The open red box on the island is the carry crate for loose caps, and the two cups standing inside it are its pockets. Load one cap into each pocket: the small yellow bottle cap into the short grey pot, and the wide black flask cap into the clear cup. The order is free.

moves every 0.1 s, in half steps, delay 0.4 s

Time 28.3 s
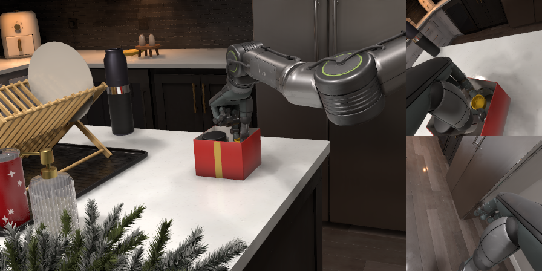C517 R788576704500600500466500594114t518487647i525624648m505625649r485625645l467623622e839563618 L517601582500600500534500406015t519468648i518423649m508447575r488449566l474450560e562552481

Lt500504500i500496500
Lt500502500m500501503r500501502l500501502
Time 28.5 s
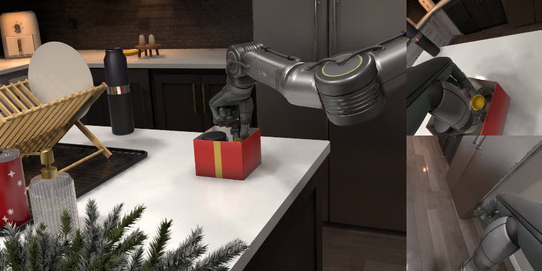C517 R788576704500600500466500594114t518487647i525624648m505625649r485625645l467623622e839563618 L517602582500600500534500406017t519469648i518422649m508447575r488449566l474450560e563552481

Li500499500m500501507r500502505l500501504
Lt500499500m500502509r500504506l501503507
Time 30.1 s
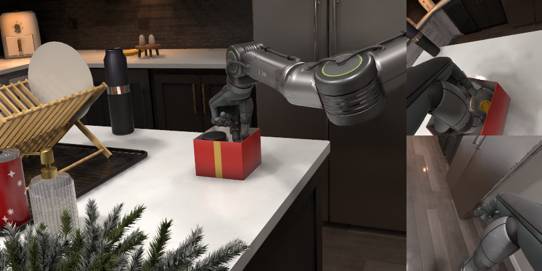C517 R788576704500600500466500594114t518487647i525624648m505625649r485625645l467623622e839563618 L517601582500600500534500406021t518471648i518418649m507448588r488452578l475454571e563552482

hold
L502484498
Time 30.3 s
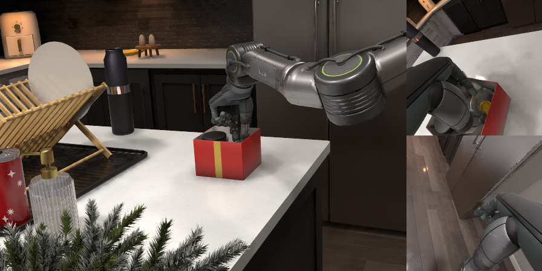C517 R788576704500600500466500594114t518487647i525624648m505625649r485625645l467623622e839563618 L517601582500600500534500406021t518471648i518418649m507448588r488452578l475454571e562552482

L502468498
L500446498
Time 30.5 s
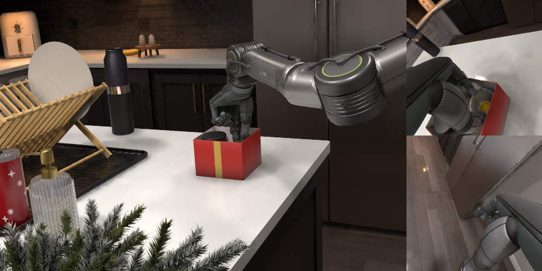C517 R788576704500600500466500594114t518487647i525624648m505625649r485625645l467623622e839563618 L517602582500600500534500406021t518471648i518418649m507448588r488452578l475454571e563552482

L499428492
L487418466
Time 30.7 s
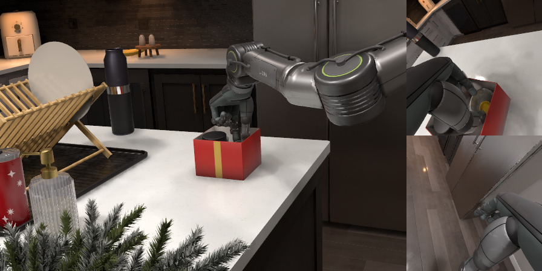C517 R788576704500600500466500594114t518487647i525624648m505625649r485625645l467623622e839563618 L518602582500600500534500406021t518471648i518418649m507448588r488452578l475454571e563552482

L474418435
L462426409
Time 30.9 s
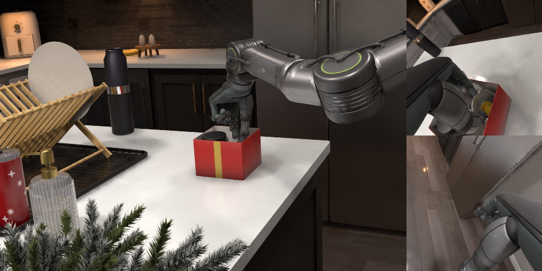C517 R788576704500600500466500594114t518487647i525624648m505625649r485625645l467623622e839563618 L517599582500600500534500406021t518471648i518418649m507448588r488452578l475454571e562551481

L456436397
L457448401
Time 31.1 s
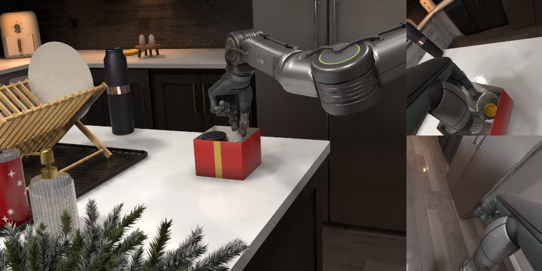C517 R788576704500600500466500594114t518487647i525624648m505625649r485625645l467623622e839563618 L517593582500600500534500406021t518471648i518418649m507448588r488452578l475454571e561547481

L463460415
L470470434500500502500
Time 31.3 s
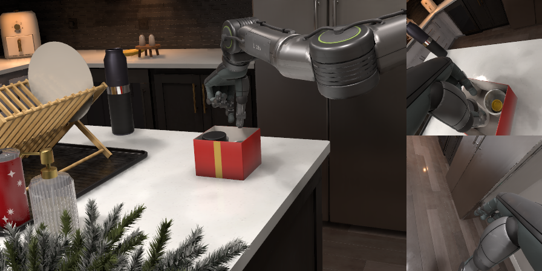C517 R788576704500600500466500594114t518487647i525624648m505625649r485625645l467623622e839563618 L514586576500600500534500406021t518471648i518418649m507448588r488452578l475454571e559539476

L478478451
L489486469
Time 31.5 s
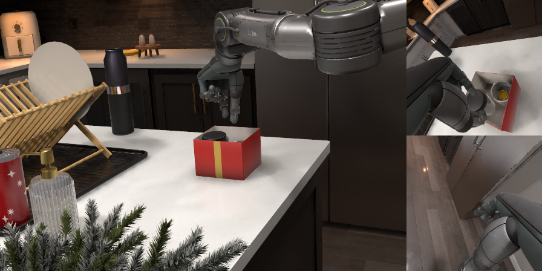C517 R788576704500600500466500594114t518487647i525624648m505625649r485625645l467623622e840563618 L510581567500600500534500406021t518471648i518418649m507448588r488452578l475454571e558528469

L498492484500500500500
hold
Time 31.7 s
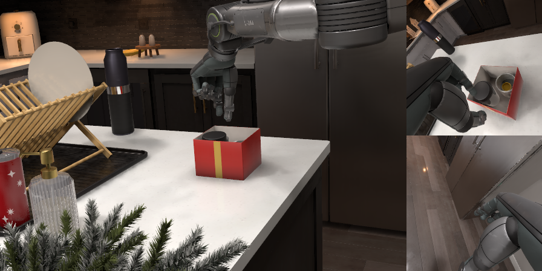C517 R788576704500600500466500594114t518487647i525624648m505625649r485625645l467623622e840563618 L507578560500600500534500406021t518471648i518418649m507448588r488452578l475454571e558519464

hold
hold
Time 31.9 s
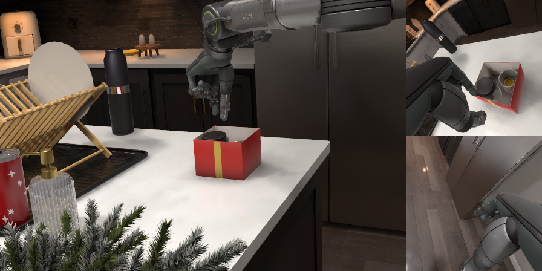C517 R788576704500600500466500594114t518487647i525624648m505625649r485625645l467623622e839563618 L505576557499600500534501406021t518471648i518418649m507448588r488452578l475454571e559512462

hold
hold
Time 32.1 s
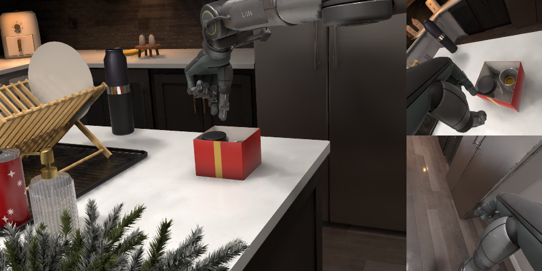C517 R788576704500600500466500594114t518487647i525624648m505625649r485625645l467623622e839563618 L505576556499600500534501406021t518471648i518418649m507448588r488452578l475454571e559510461

L503496495
L505496495
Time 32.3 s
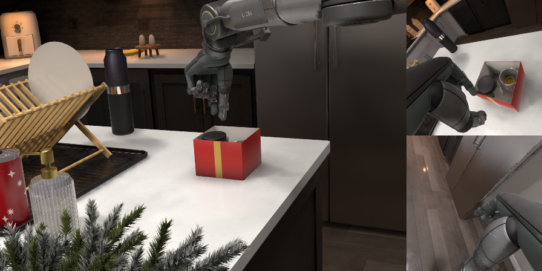C517 R788576704500600500466500594114t518487647i525624648m505625649r485625645l467623622e839563618 L505576556500600500534500406021t518471648i518418649m507448588r488452578l475454571e559510461

hold
hold
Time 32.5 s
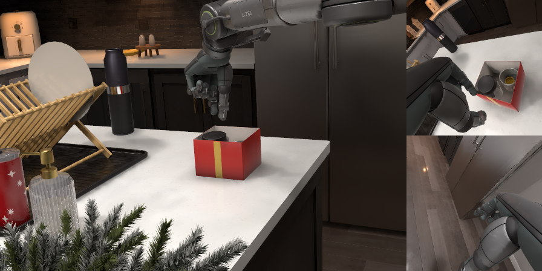C517 R788576704500600500466500594114t518487647i525624648m505625649r485625645l467623622e839563618 L505576556500600500534500406021t518471648i518418649m507448588r488452578l475454571e559510461

hold
hold
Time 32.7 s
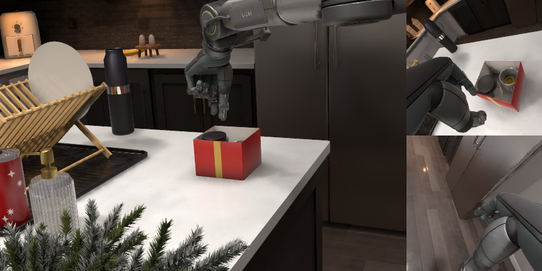C517 R788576704500600500466500594114t518487647i525624648m505625649r485625645l467623622e839563618 L505576555500600500534500406021t518471648i518418649m507448588r488452578l475454571e559510461

hold
hold
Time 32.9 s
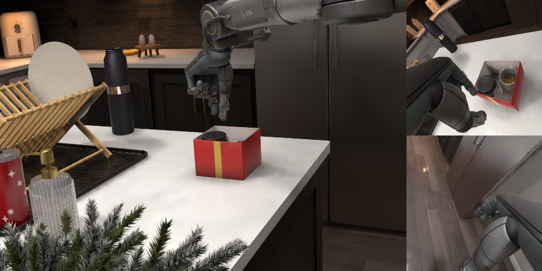C517 R788576704500600500466500594114t518487647i525624648m505625649r485625645l467623622e839563618 L505576555500600500534500406021t518471648i518418649m507448588r488452578l475454571e559510461

hold
hold
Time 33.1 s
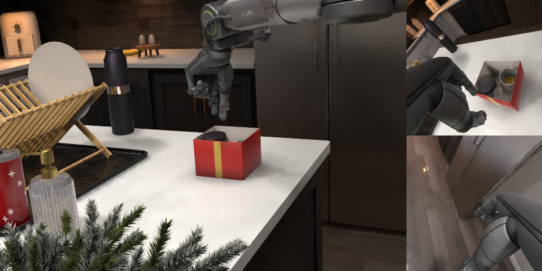C517 R788576704500600500466500594114t518487647i525624648m505625649r485625645l467623622e839563618 L505576555500600500534500406021t518471648i518418649m507448588r488452578l475454571e559509461

hold
hold
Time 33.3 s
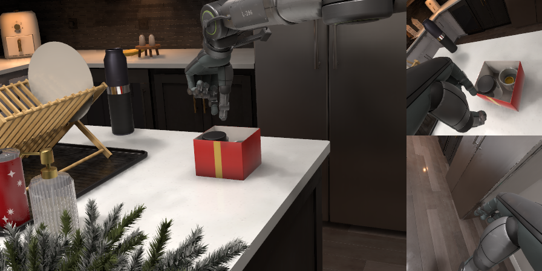C517 R788576704500600500466500594114t518487647i525624648m505625649r485625645l467623622e839563618 L505576555500600500534500406021t518471648i518418649m507448588r488452578l475454571e559509461

hold
hold
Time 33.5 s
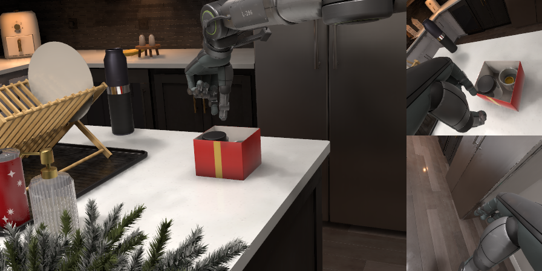C517 R788576704500600500466500594114t518487647i525624648m505625649r485625645l467623622e839563618 L505576555500600500534500406021t518471648i518418649m507448588r488452578l475454571e559509461

hold
hold
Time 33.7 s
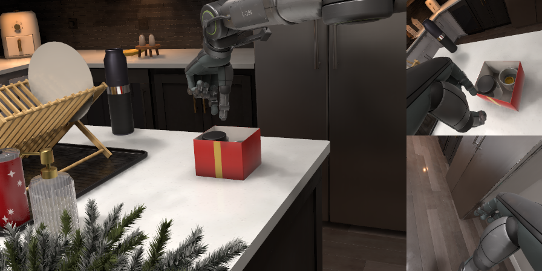C517 R788576704500600500466500594114t518487647i525624648m505625649r485625645l467623622e839563618 L505576555500600500534500406021t518471648i518418649m507448588r488452578l475454571e559509461

hold
hold
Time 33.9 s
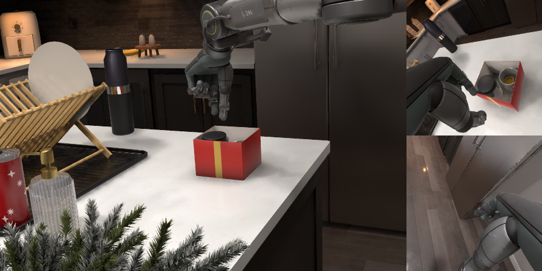C517 R788576704500600500466500594114t518487647i525624648m505625649r485625645l467623622e839563618 L505576555500600500534500406021t518471648i518418649m507448588r488452578l475454571e559509461

hold
hold
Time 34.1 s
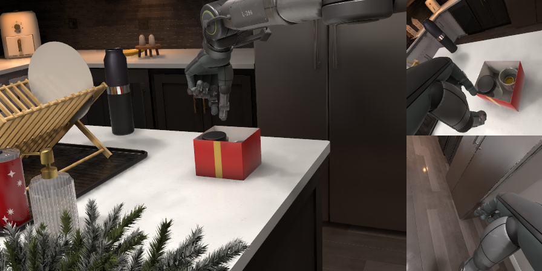C517 R788576704500600500466500594114t518487647i525624648m505625649r485625645l467623622e839563618 L505576555500600500534500406021t518471648i518418649m507448588r488452578l475454571e559509461

done
